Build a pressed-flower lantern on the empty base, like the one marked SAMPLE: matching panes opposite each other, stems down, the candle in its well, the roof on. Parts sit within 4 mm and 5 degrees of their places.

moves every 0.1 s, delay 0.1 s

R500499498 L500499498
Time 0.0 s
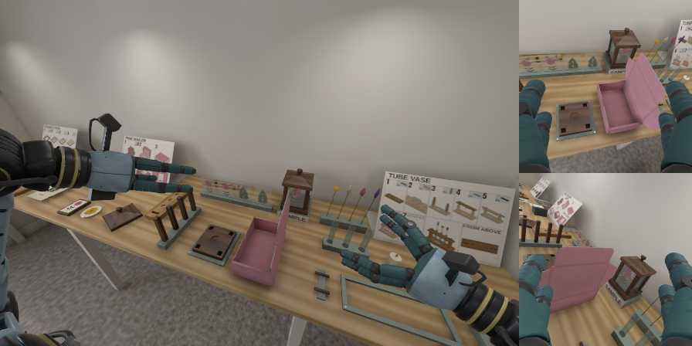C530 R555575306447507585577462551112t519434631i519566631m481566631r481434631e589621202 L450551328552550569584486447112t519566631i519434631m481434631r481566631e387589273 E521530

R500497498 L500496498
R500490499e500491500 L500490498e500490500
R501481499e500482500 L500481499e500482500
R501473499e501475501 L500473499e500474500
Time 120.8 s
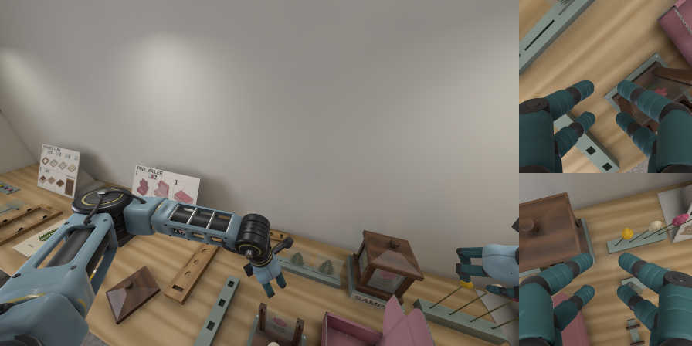C530 R619598298527588538582500443023t519481631i519520631m481520631r481480631e623569206 L506630318518597513556501417021t519519631i519481631m481481631r481519631e419567313 E521530

L487501527501464500500e500499500
L487501527501464500500e502498501
L487501527500465500500
L488501528500465500500
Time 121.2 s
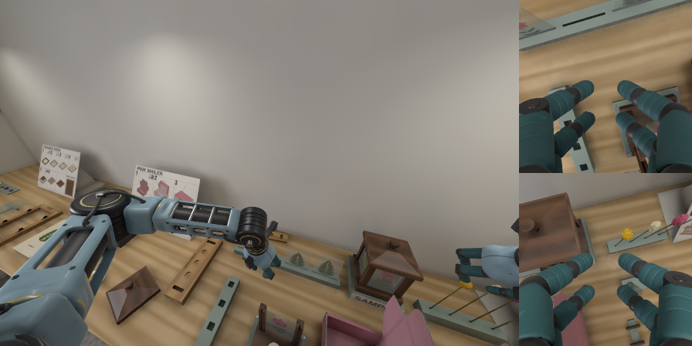C530 R619598298527588538582500443023t519481631i519520631m481520631r481480631e623570206 L501632328510597520587501450021t519519631i519481631m481481631r481519631e420567313 E521530

L488500528500465500500
L487500528501465500500
L487500527501465500500
L487501527501464500500
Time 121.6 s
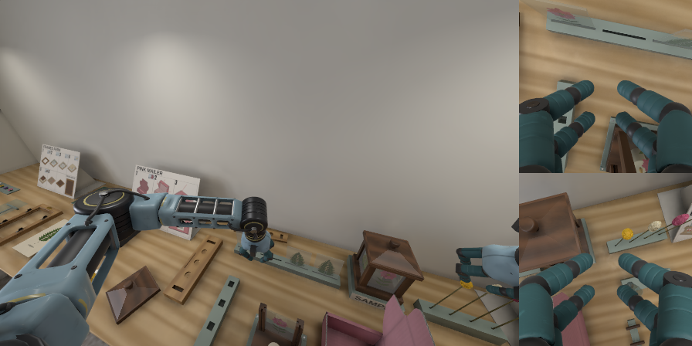C530 R619598298527588538582500443023t519481631i519520631m481520631r481480631e623569206 L497632339501598522600501492021t519519631i519481631m481481631r481519631e421567314 E521530

L488501527501464500500
L487500528501465500500
L487500528501465500500
L487501528501465499500
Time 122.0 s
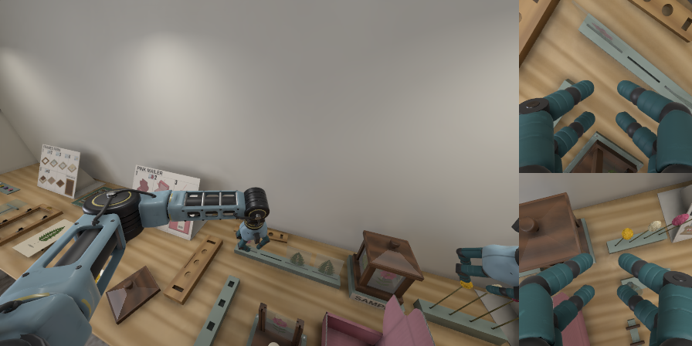C530 R619598298527588538582500443023t519481631i519520631m481520631r481480631e623569206 L492632349491598520593501537021t519519631i519481631m481481631r481519631e425568315 E521530

L487501528501465499500
L487501527501465500500e515498504
L488501526501465500500e519500505
L489503525501466500500e519502504
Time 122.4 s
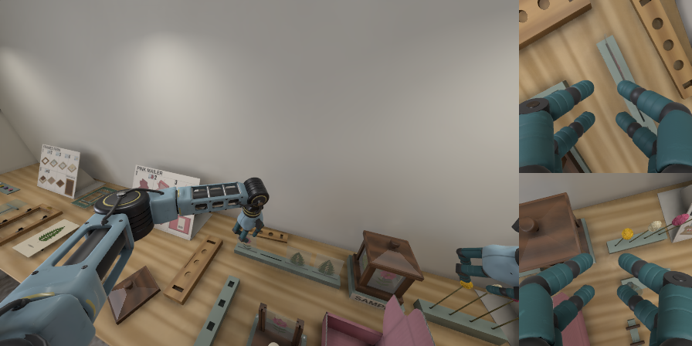C530 R619598298527588538582500443023t519481631i519520631m481520631r481480631e623569206 L488632360483598514567501574021t519519631i519481631m481481631r481519631e430568316 E521530

L490508521501471500500
L491514517501478500500
L494521511501487500500
L496526506
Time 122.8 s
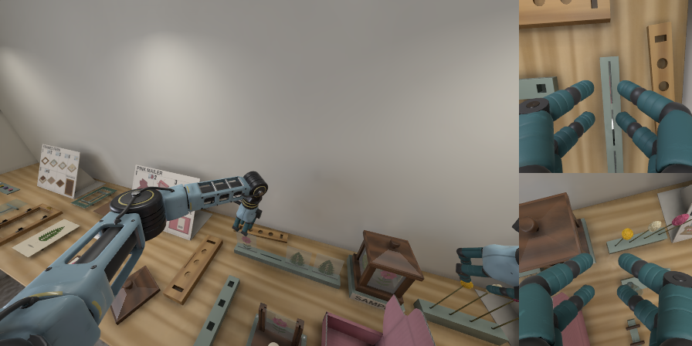C530 R619598298527588538582500443023t519481631i519520631m481520631r481480631e623569205 L485636367479598508538501593021t519519631i519481631m481481631r481519631e436571317 E521530

L498527502
L499523500
L499514499
hold
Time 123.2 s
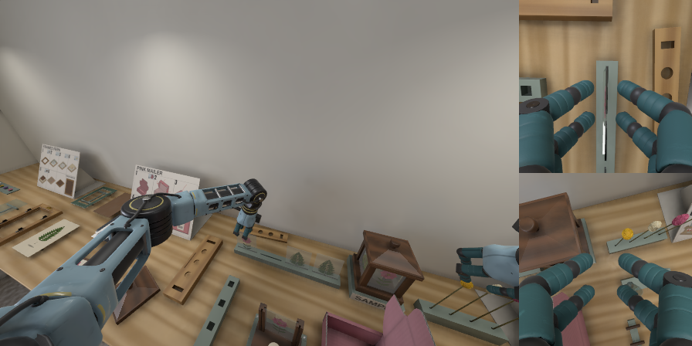C530 R619598298527588538582500443023t519481631i519520631m481520631r481480631e623569205 L484645369479597508535500594021t519519631i519481631m481481631r481519631e438574316 E521530

L499501499
hold
hold
L500500500
L501499501t500495500i500505500m500504500r500495500
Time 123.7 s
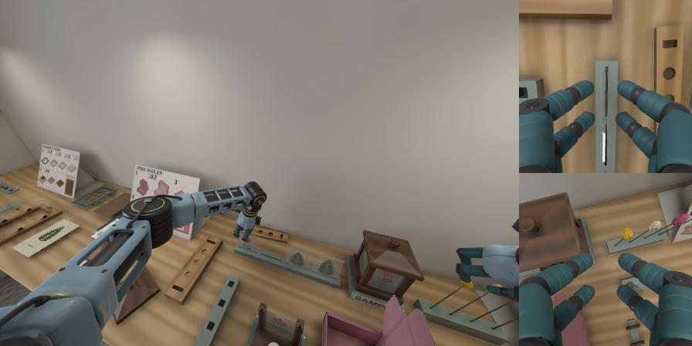C530 R619598298527588538582500443023t519481631i519520631m481520631r481480631e623569205 L484646369479597508536500593021t519519631i519481631m481481631r481519631e438575316 E521530

hold
Lt500494500i500505500m500505500r500495500
Lt500494500i500505500m500505500r500495500
Lt500494500i500505500m500504500r500495500
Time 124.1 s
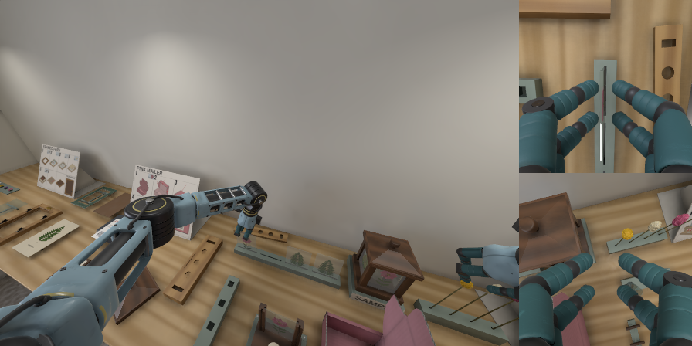C530 R619598298527588538582500443023t519481631i519520631m481520631r481480631e623569205 L485646369479597508536500593009t519512631i519487631m481486631r481513631e438575316 E521530

Lt500494500i500505500m500505500r500495500
Lt500494500i500505500m500505500r500495500
Li500505500m500505500r500495500
Lt500498499i500501500m500501500r500497500
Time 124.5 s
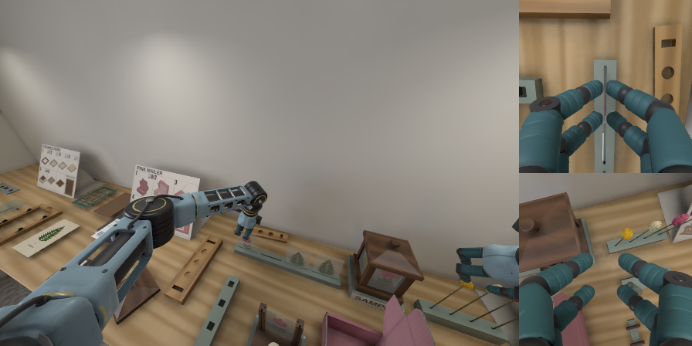C530 R619598298527588538582500443023t519481631i519520631m481520631r481480631e623569206 L485646369479597508536500593000t519507632i519491632m481491631r481508631e438575316 E521530

L499500499t500488493i500517491m500516492r500485492
Lt500478486i500532479m500530480r500471480
Lt500472480i500540467m500539469r500463469
L499498499t500473481r500464470
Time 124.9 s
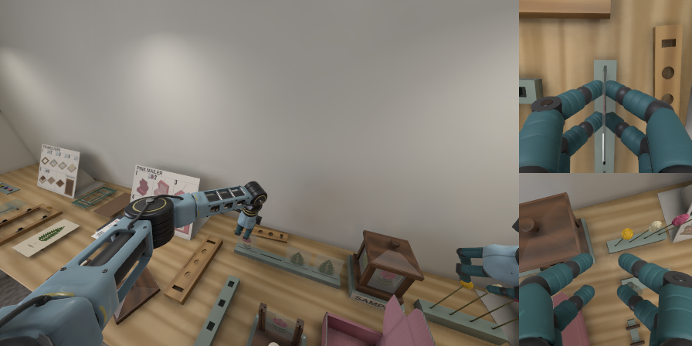C530 R619598298527588538582500443023t519481631i519520631m481520631r481480631e623569205 L485646369479597508536500593000t519505630i519492631m481492630r481505630e438575316 E521530

L499489499r500465471
L499478498t500474482m500537470
L500468497
L502463493
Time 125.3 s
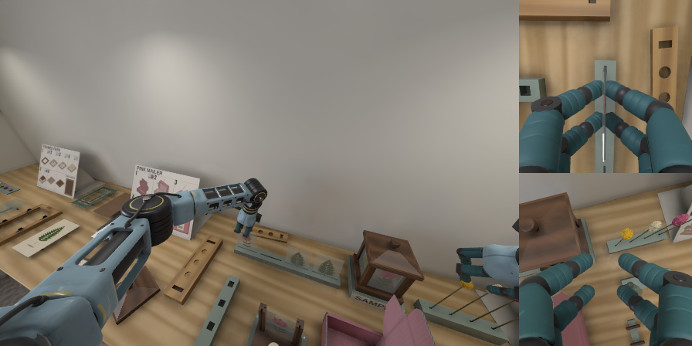C530 R619598298527588538582500443023t519481631i519520631m481520631r481480631e623569205 L485640369479597508536500593000t519504630i519492631m481493630r481505630e437572317 E521530

L505459482
L509457470
L512453459
L515450451
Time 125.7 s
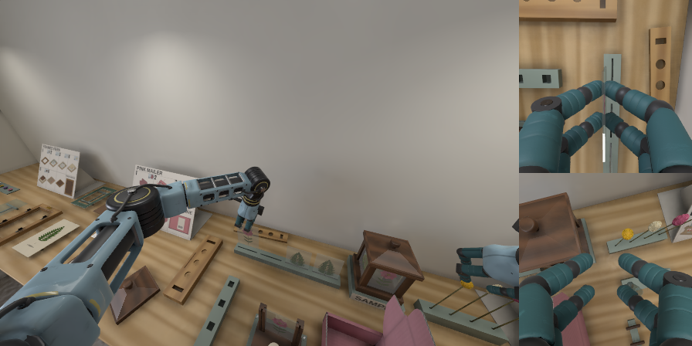C530 R619598298527588538582500443023t519481631i519520631m481520631r481480631e623569205 L488625360480597509536499593000t519504630i519492631m481493630r481505630e432566316 E521530

L515450446
L516453443e498476499
L515461439e501468499
L514470433e502466498
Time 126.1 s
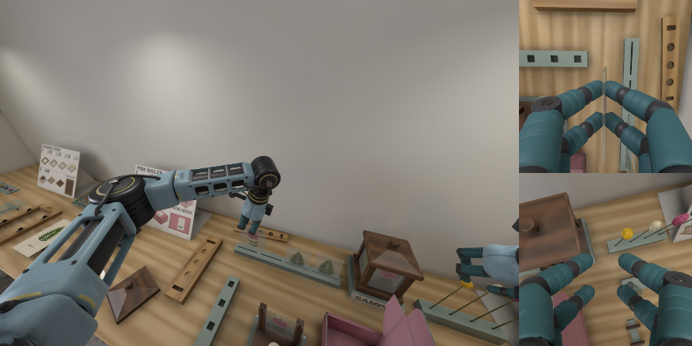C530 R619598298527588538582500443023t519481631i519520631m481520631r481480631e623569206 L493608340480597510536498593000t519504630i519492631m481493630r481505630e430557316 E521530

L512482428e505471498
L511492425e510479499
L510497424
L509500424
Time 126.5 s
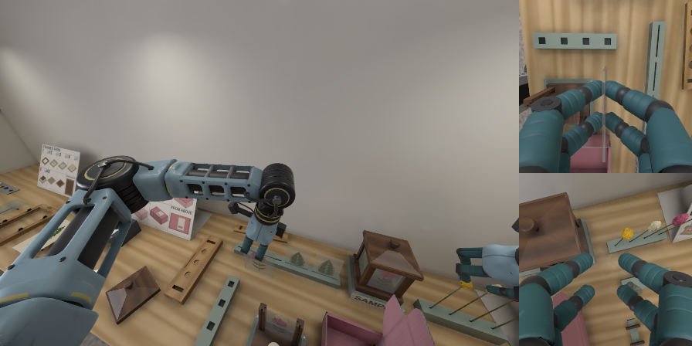C530 R619598298527588538582500443023t519481631i519520631m481520631r481480631e623569206 L498603314479597510536498593000t519504630i519492631m481493630r481505630e433549316 E521530

L509500424
L509500425
L508500429
L507502436
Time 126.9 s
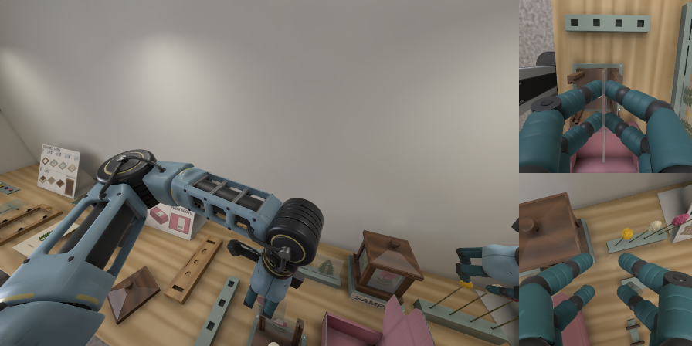C530 R619598298527588538582500443023t519481631i519520631m481520631r481480631e623569206 L501603287479597510536498593000t519504630i519492631m481493630r481505630e444547316 E521530

L505506453
L503510470
L500509485
L499505494
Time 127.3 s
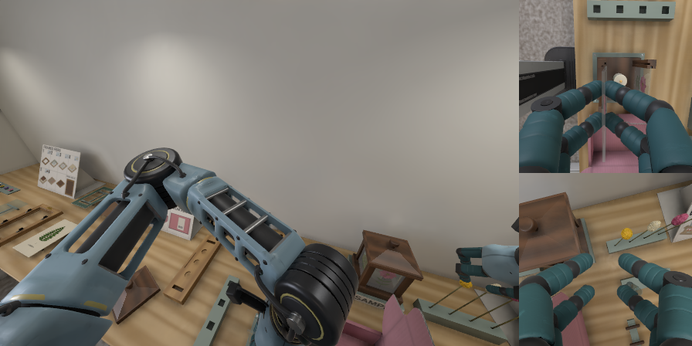C530 R619598299527588538582500443023t519481631i519520631m481520631r481480631e623569206 L502606274479597509536499593000t519504630i519492631m481493630r481505630e453547316 E521530

R498499500
hold
hold
L498500500498500500500
L498501502496501501500
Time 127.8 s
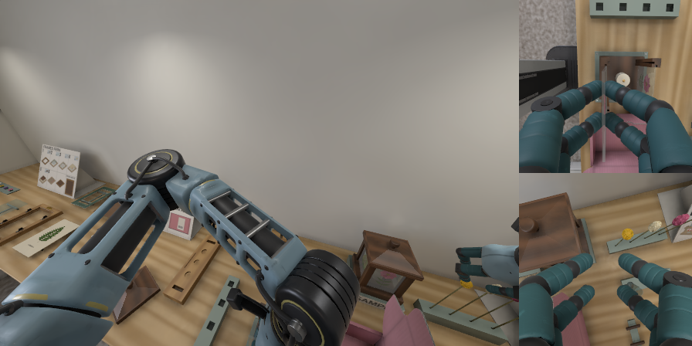C530 R619598299527588538582500443023t519481631i519520631m481520631r481480631e623569206 L502606274479597508536500593000t519504630i519492631m481493630r481505630e453547316 E521530

L498503502t500475483i500539467r500465472
L498505501
L498506500
L499506499
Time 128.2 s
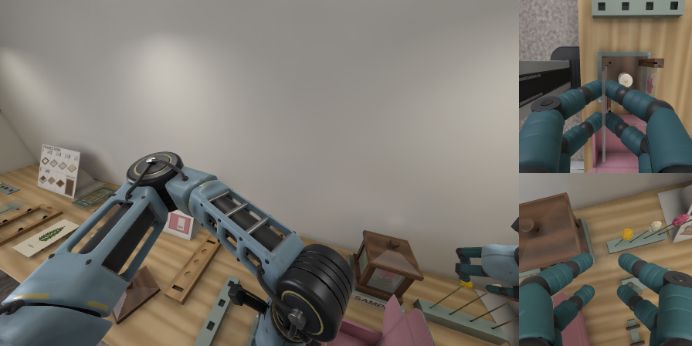C530 R619598299527588538582500443023t519481631i519520631m481520631r481480631e623569206 L502608274478597505537504593000t519504630i519492631m481493630r481505630e452549316 E521530

L499507499
L499507499
hold
hold
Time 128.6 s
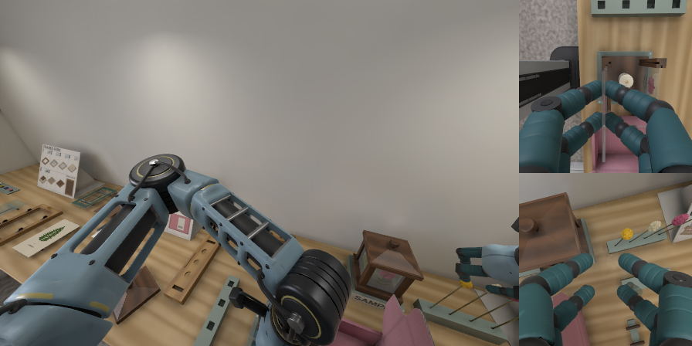C530 R619598299527588538582500443023t519481631i519520631m481520631r481480631e623569206 L502610275478597505537504593000t519504630i519492631m481493630r481505630e453550317 E521530

hold
L498508499
L498518499
L499528499
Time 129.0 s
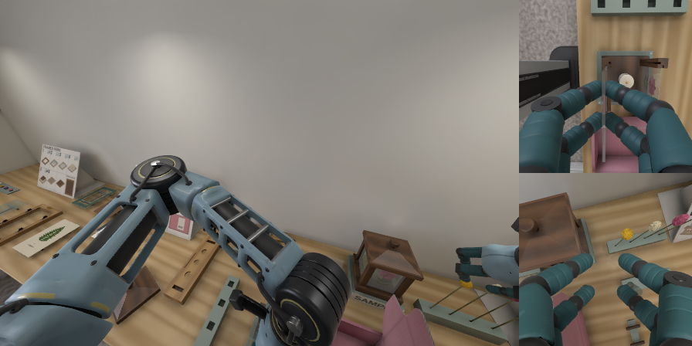C530 R619598299527588538582500443023t519481631i519520631m481520631r481480631e623569206 L502614275478597505537504593000t519504630i519492631m481493630r481505630e453551317 E521530

L499534499
L499537500
L498537500
L498537499
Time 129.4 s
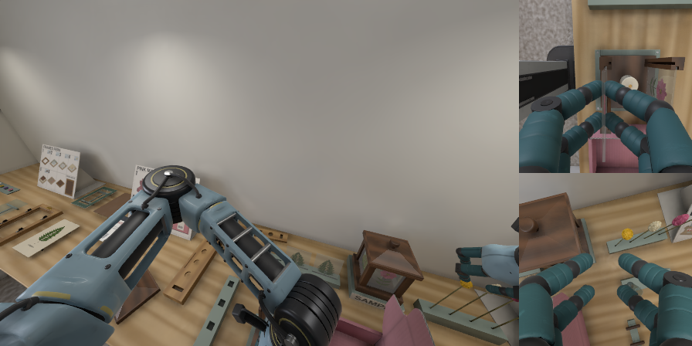C530 R619598299527588538582500443023t519481631i519520631m481520631r481480631e623569206 L502625275477597505537504593000t519504630i519492631m481493630r481505630e455556317 E521530

L499535499i500540466m500537469
L499530499
L499523499e505507499
L498517499e503505499
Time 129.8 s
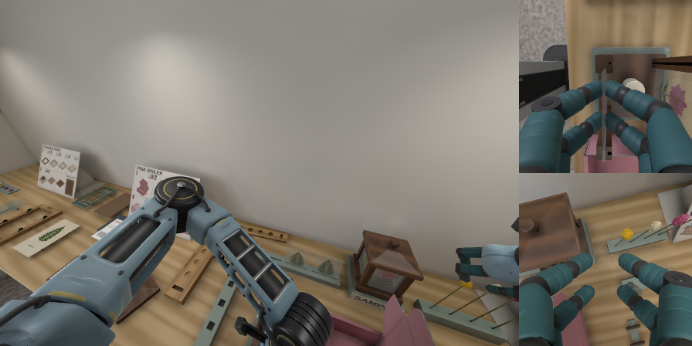C530 R619598298527588538582500443023t519481631i519520631m481520631r481480631e623569206 L502639274477597505536504593000t519504630i519492631m481493630r481505630e457563317 E521530

L498513499
hold
L499503500
L499502500
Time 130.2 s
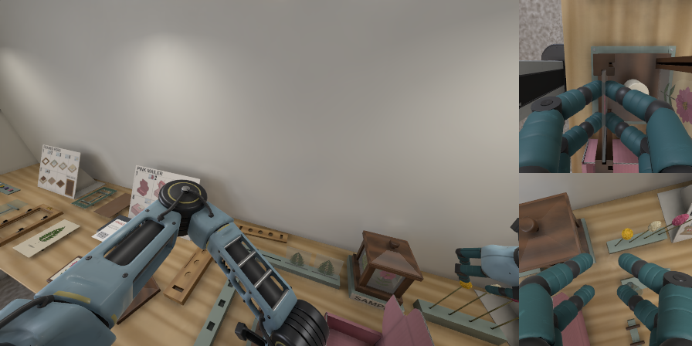C530 R619598299527588538582500443023t519481631i519520631m481520631r481480631e623569206 L502642275478597505537503593000t519504630i519492631m481493630r481505630e457565317 E521530

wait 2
Lt500487493i500523486m500522487r500480488
Lt499500500i500499500m500501500r500501500
Lt500502500i500498500m500498500r500502500
Lt500504500i500496500m500496500r500504500
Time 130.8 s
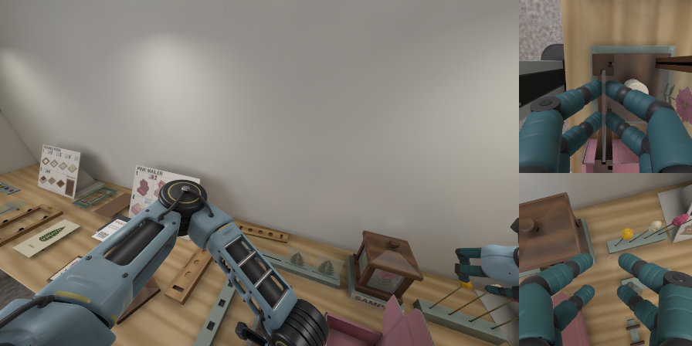C530 R619598299527588538582500443023t519481631i519520631m481520631r481480631e623570206 L502642275478597505537503593000t518506631i519490631m481491631r481507630e457565317 E521530

Lt500507500i500495500m500494500r500506500
Lt500508500i500494500m500493500r500507500
Lt500505500i500497500m500497500
Lr500502501
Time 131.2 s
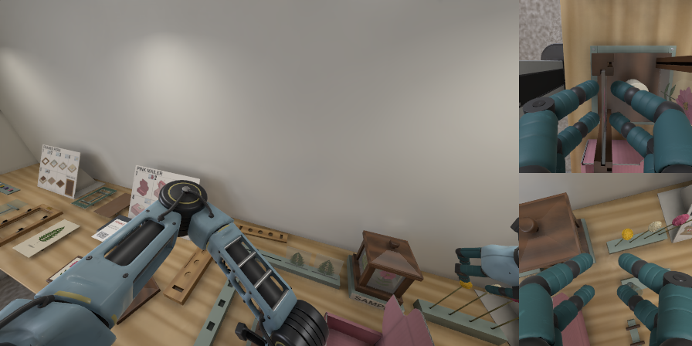C530 R619598299527588538582500443023t519481631i519520631m481520631r481480631e623569206 L502643274478597505537504593013t519514630i519485631m481485631r481514630e457565317 E521530

R494499503500497500500i500499500m500499500r500501500 L498494499t500505501i500496500m500496501r500505501
R487498511499493500500 L499484499
R476496522498486501500 L497473504500497499500t500512500i500488500m500488500r500513500
R465494534497479501500 L493465511499493497500t500511500i500489500m500488500r500512500
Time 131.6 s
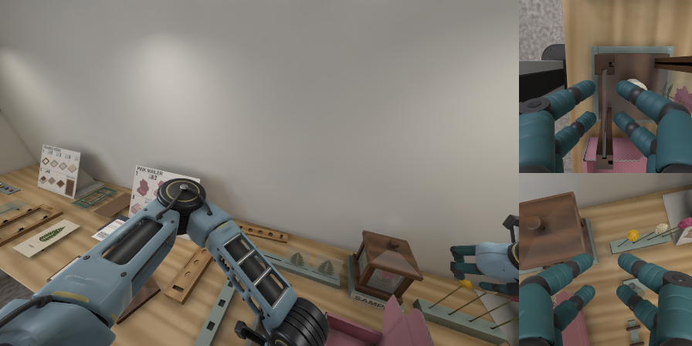C530 R615598303523589539586500450023t519481631i519519631m481519631r481481631e622571211 L502638275478597505536503593025t519521631i519480631m481480631r481520631e456563318 E521530

R456493544497473501500 L486467524499486495500i500491500m500491500
R450492550497469501500 L478476537498478491500
R446494551496467501500 L472485547499471489500
R444496549496466501500 L469489552500468488500
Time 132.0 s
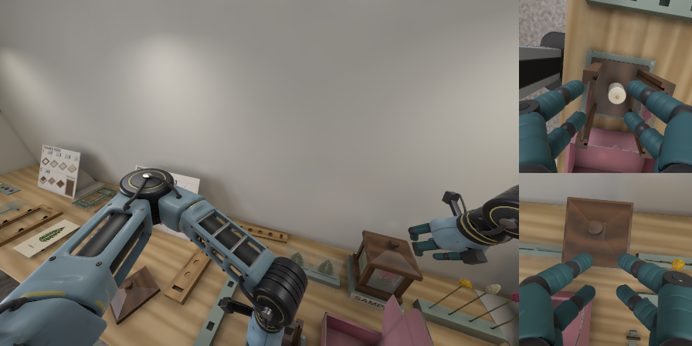C530 R601596317509591540598500479023t519480631i519519631m481519631r481481631e619574225 L497629284486599500517503598041t519528631i519471631m481472631r481528631e442558318 E521530

R444501546496465500500 L469490553501467488500
R447506541496465499500 L470490552502467487500
R447512537496465499500 L471491551504467488500
R445519534497466498500 L471491551506467489500
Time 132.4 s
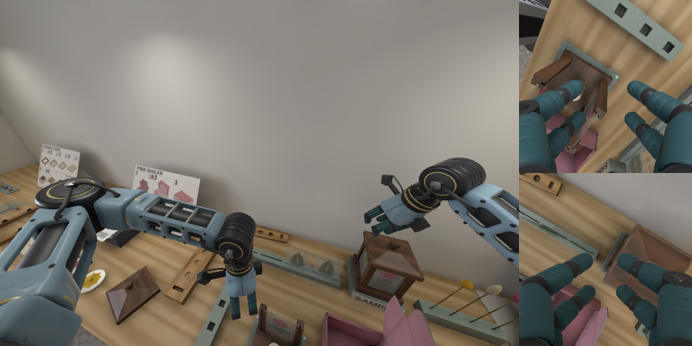C530 R579598336491594532596500528023t519480631i519519631m481519631r481481631e607573250 L486625306505600498471503596041t519529631i519471631m481471631r481529631e408559307 E521530

R443528529497466498500 L471491552507467489500
R443536524498466498500 L471490552508467490500
R444543517498467498500 L471490551509467491500
R446548511498467497500 L472490551510467492500
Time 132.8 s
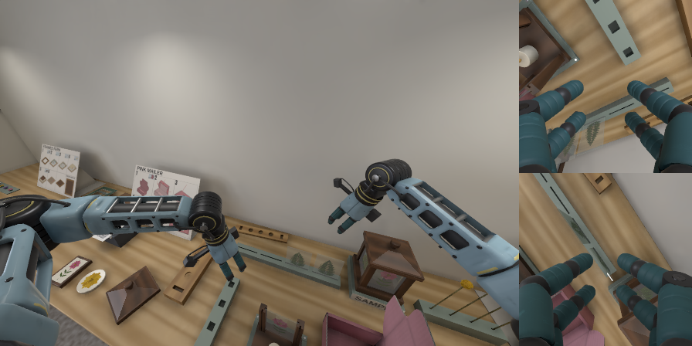C530 R558610346481596522576500565023t519480631i519519631m481519631r481481631e593574262 L476621326516598511435502576041t519529631i519471631m481471631r481529631e395560296 E521530

R448550507498468497500 L473491551511467492500
R451551506498469496500 L474491550512467493500
R459547504499473497500 L475491550513467495500
R470542502500480498500 L476491548513468496500
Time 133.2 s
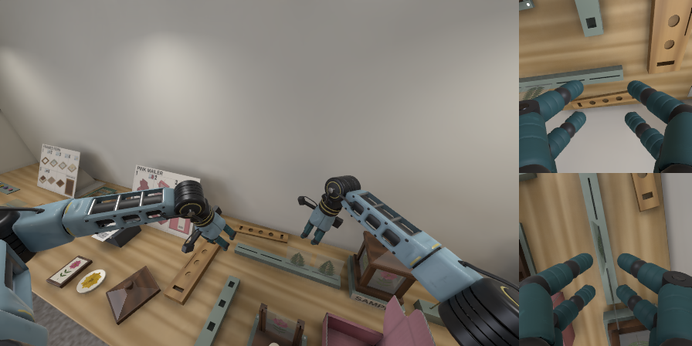C530 R540628349479597510545501589023t519480631i519519631m481519631r481481631e576577270 L467618345516594531410502543041t519529631i519471631m481471631r481529631e391561291 E521530

R483537501501488499500 L479491542512472498500
R492535499501495499500 L485493532509478499500
R498531499 L491495520506486500500
R500527498 L497497509
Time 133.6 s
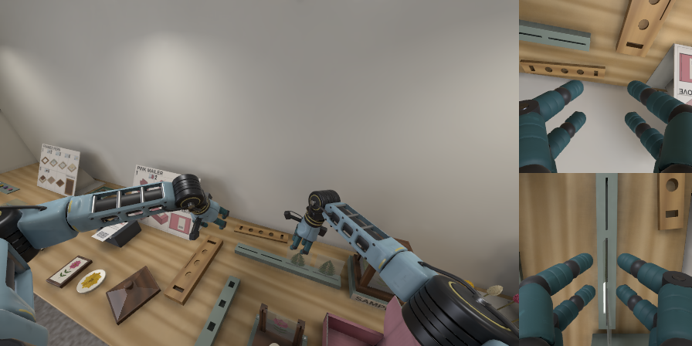C530 R535641349479597508535500594023t519480631i519519631m481519631r481481631e567581271 L460616359507589545401501515041t519529631i519471631m481471631r481529631e392561292 E521530

R501520498 L500498502502498500500
R500510498
hold
hold
